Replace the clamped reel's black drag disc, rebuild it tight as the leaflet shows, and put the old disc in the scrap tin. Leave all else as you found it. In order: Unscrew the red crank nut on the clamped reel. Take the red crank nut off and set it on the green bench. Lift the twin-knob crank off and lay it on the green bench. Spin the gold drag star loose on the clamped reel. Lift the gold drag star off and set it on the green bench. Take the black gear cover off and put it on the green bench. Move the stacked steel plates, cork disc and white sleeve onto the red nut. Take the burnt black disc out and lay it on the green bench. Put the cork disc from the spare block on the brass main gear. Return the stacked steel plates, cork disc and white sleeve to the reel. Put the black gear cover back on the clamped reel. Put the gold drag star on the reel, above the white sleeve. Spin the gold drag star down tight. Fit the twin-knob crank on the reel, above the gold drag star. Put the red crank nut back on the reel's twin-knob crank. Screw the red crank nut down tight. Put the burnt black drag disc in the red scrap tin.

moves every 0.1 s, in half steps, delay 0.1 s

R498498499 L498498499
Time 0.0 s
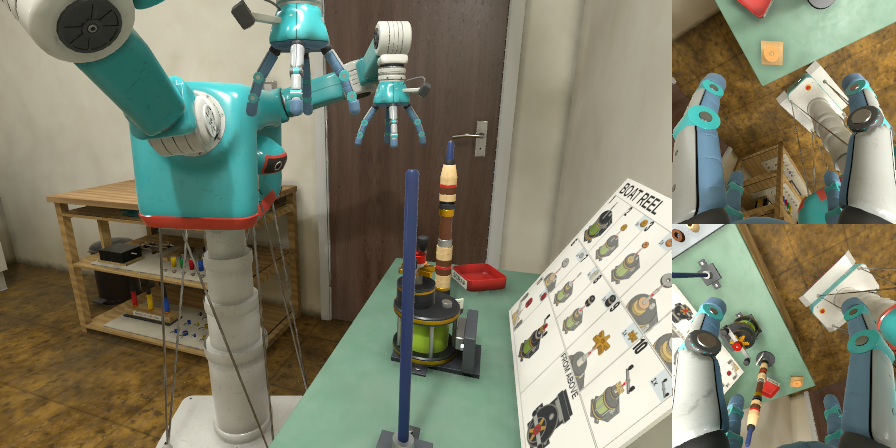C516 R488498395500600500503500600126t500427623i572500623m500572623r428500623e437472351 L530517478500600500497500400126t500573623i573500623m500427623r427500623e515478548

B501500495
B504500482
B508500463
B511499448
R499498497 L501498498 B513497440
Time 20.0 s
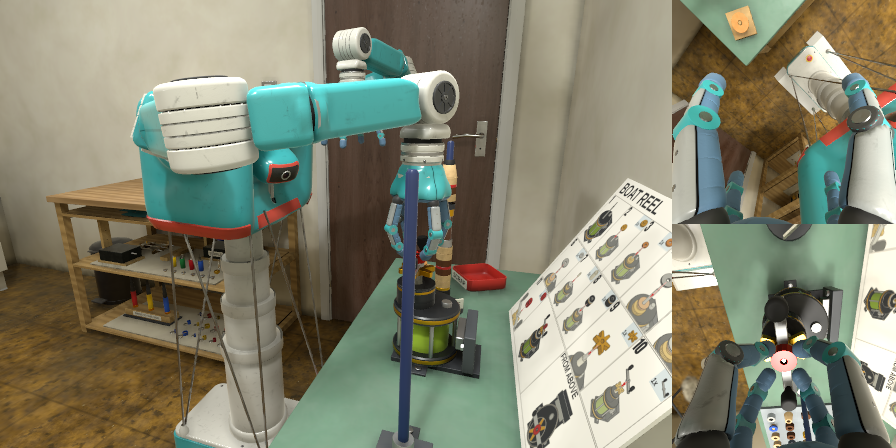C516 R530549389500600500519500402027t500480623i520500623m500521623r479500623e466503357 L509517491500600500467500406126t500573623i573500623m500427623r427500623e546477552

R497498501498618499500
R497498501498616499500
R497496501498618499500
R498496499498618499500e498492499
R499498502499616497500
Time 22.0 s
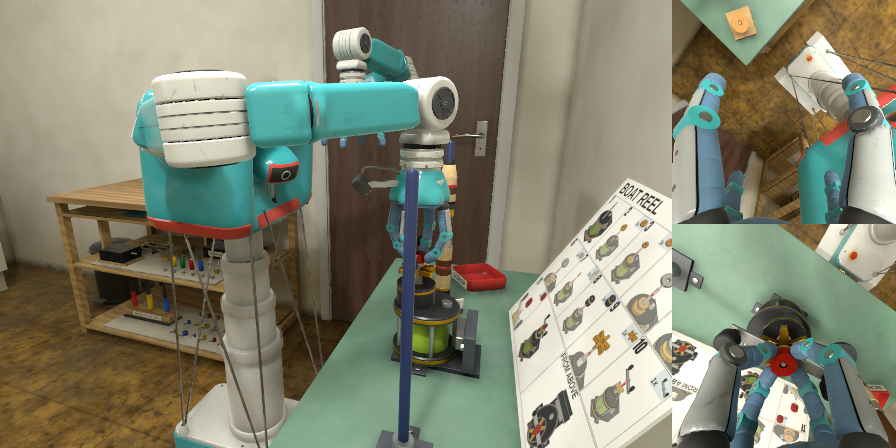C516 R530551389500600500560500580022t500482623i517500623m500517624r482500624e465502356 L509518491500600500467500406126t500573623i573500623m500427623r427500623e546477552

R497496501500492500500i479500488m500478487r522500487
R499496502500450500500
R499496502502406501500
R497496501502386501500
R497496501502384501500
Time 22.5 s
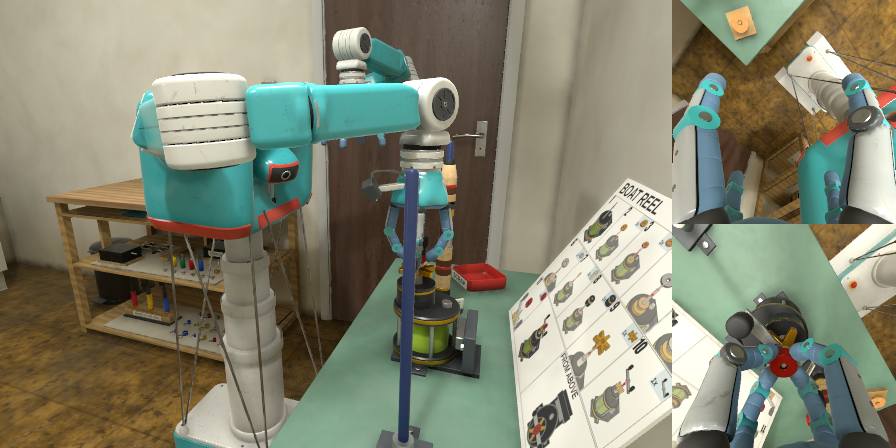C516 R529551389500600500516500599020t500483623i516500622m500517623r483500623e465502356 L509517491500600500467500406126t500573623i573500623m500427623r427500623e546477552

R499496502500384500500
R499496502500384500500
R497496501502384501500
R497496501502382501500
R497496501500382500500
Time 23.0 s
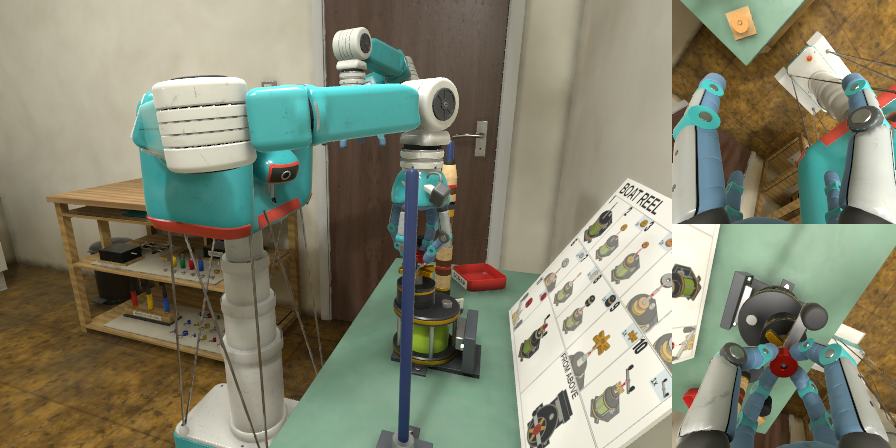C516 R530551389500600500419500558020t500483623i516500622m500517623r483500622e465503356 L509517491500600500467500406126t500573623i573500623m500427623r427500623e546477552

R497496501500384500500
R497496501502384501500
R497496501502382501500
R497496501500382500500
R497496501500382500500
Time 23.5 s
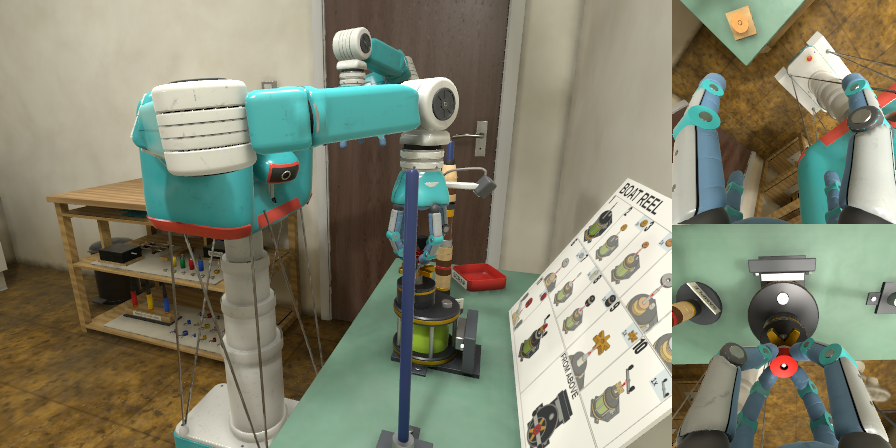C516 R530551389500600500412500453020t500483623i517500622m500517623r483500622e465503356 L509517491500600500467500406126t500573623i573500623m500427623r427500623e546477552

R497496501499382502500
R497496501499382502500
R497496501502384501500
R497496501502382501500
R498496499500382500500
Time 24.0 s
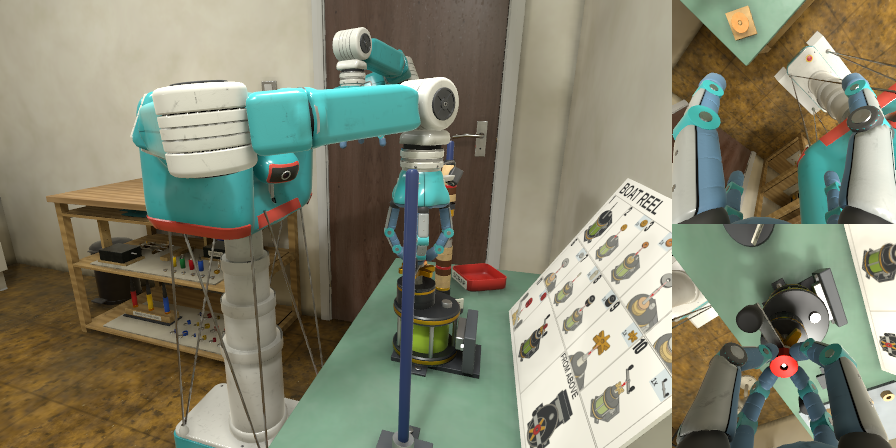C516 R530551389500600500503500400020t500484623i517500622m500517623r483500622e465504356 L509517491500600500467500406126t500573623i573500623m500427623r427500623e546477552

R497496501499382502500
R498496499499384502500
R498496499502384501500
R498496499502382501500
R498496499500384500500t500512494i484500492m500483491r516500492
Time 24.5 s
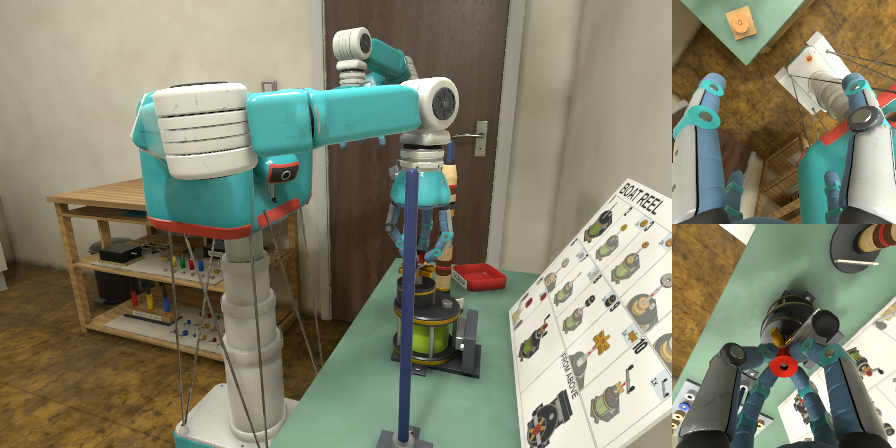C516 R530551389500600500591500459020t500484623i517500622m500517623r483500622e466504356 L509517491500600500467500406126t500573623i573500623m500427623r427500623e546477552

R498496499500384500500t500504499i494500498m500494498r506500498
R498496499500392500500t500499500i501500500m500501500r499500500
R498496499500432500500t500498500i502500500m500502500r498500500
R498496499500476500500t500498499i502500499m500502499r498500499
hold
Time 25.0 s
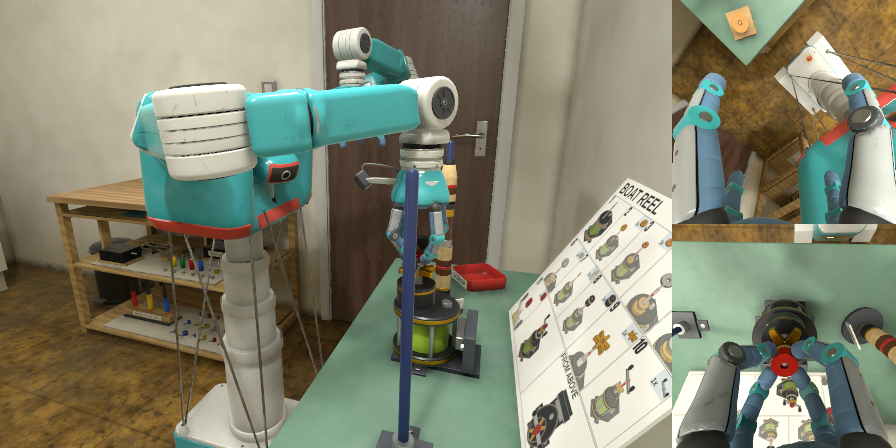C516 R529550389500600500591500541024t500481623i519500623m500519623r481500623e465505356 L509517491500600500467500406126t500573623i573500623m500427623r427500623e546477552

Rt500499500r499500500
R499496502500508500500
R499494502500548500500
R499490502500592500500e500490500
R499488502498612499500
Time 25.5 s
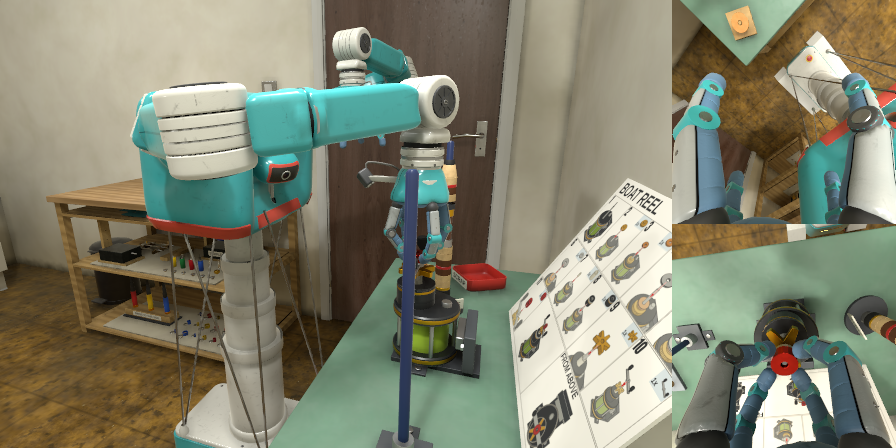C516 R530550389500600500599500517026t500480623i520500622m500520622r480500623e466504356 L509517491500600500467500406126t500573623i573500623m500427623r427500623e546477552

R497488501498616499500t500499500i500500501m500501501
R497492501498618499500r499500500
R498496499498618499500i501500500
R498498499499616497500i501500500
R497498501499616497500
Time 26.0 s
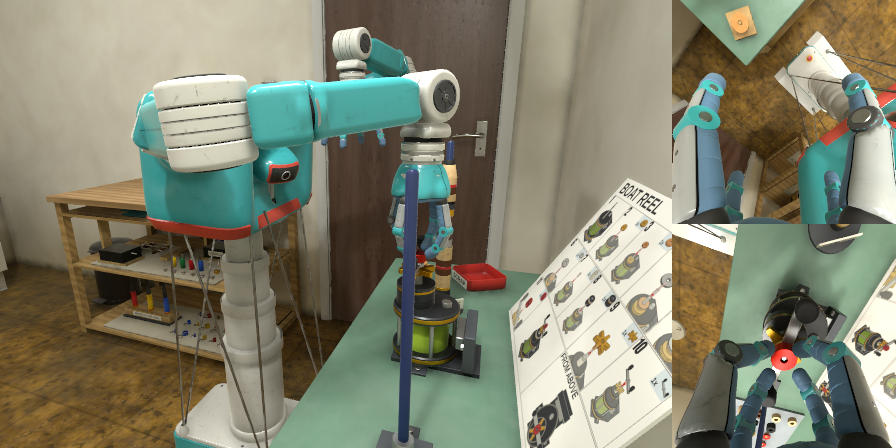C516 R530548389500600500560500420028t500479623i520500623m500521623r480500623e466503357 L509517491500600500467500406126t500573623i573500623m500427623r427500623e546477552

R497498501501618498500
R499496502500618500500
R500496500498616499500e498494499
R499498502498616499500
R497498501498616499500
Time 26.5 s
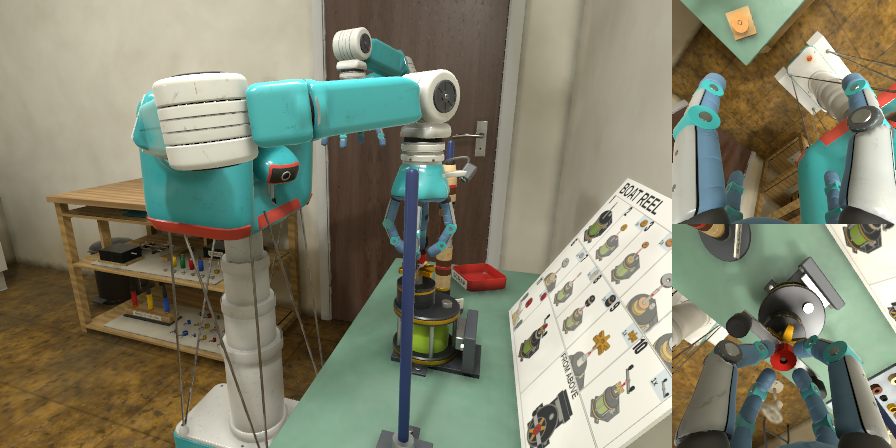C516 R530548389500600500454500411028t500479623i521500623m500521623r479500623e466502357 L509518491500600500467500406126t500573623i573500623m500427623r427500623e546477552

R498496499498616499500
R498496499499616497500
R497496501499618497500
R497498501498618499500
R499498502498616499500e498494499
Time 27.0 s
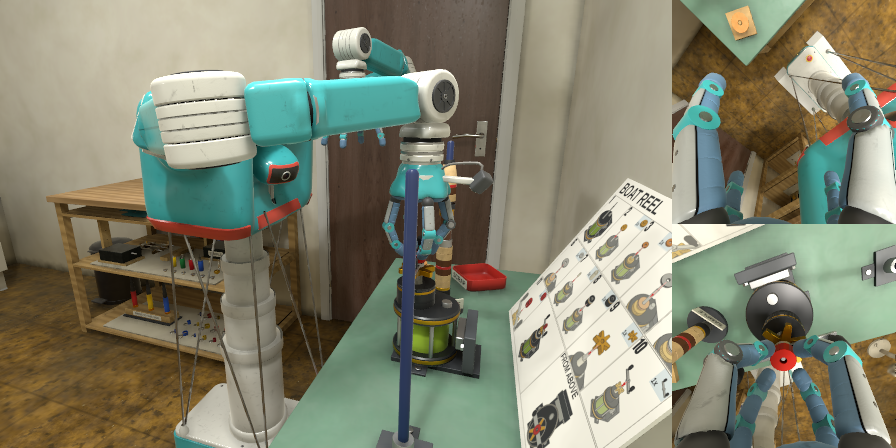C516 R529548389500600500400500502028t500479623i521500623m500521623r479500623e465502356 L509517491500600500467500406126t500573623i573500623m500427623r427500623e546477552

R499498502498616499500
R498496499500618500500
R500500500501616498500
R499504502499618497500
R497506501498616499500
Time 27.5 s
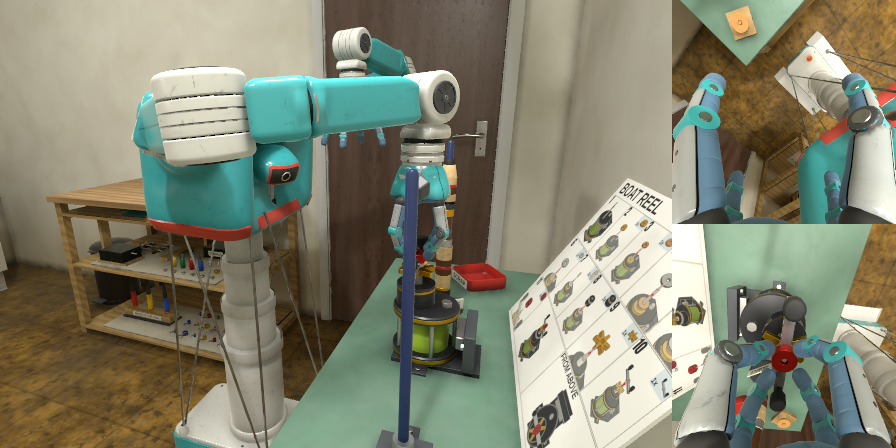C516 R530549389500600500458500591028t500479623i521500623m500521623r479500623e465501356 L509517491500600500467500406126t500573623i573500623m500427623r427500623e546477552

R497506501498616499500t500504500i497500500m500495500r503500500
R497504501498616499500t500505500i496500500r504500500
R497500501500608500500m500494499
R500496500500568500500t500499500i496500500m500499499r504500500e498494499
R500496500500524500500t500502499i499500499m500497498r502500499
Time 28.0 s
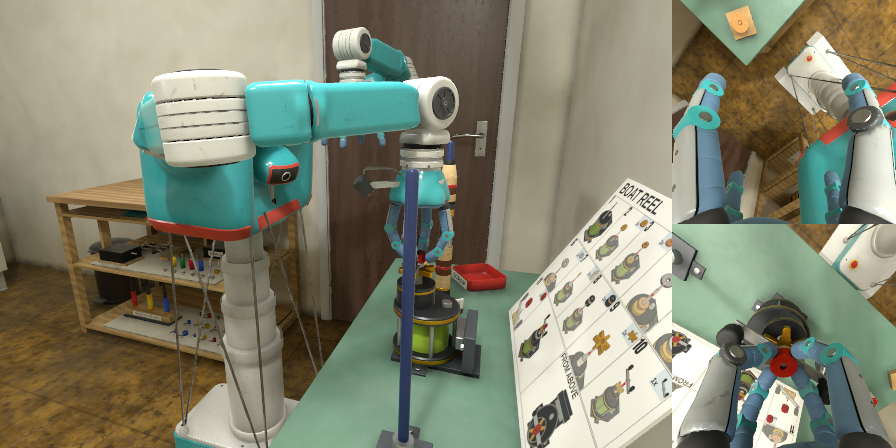C516 R529550389500600500556500583023t500482624i518500623m500518624r481500623e465502356 L509517491500600500467500406126t500573623i573500623m500427623r427500623e546477552

Rt500508497i491500496m500488495r509500496
Rt500513494i484500491m500482491r516500492
Ri484500492
R497496501
R497496501500474500500r514500493
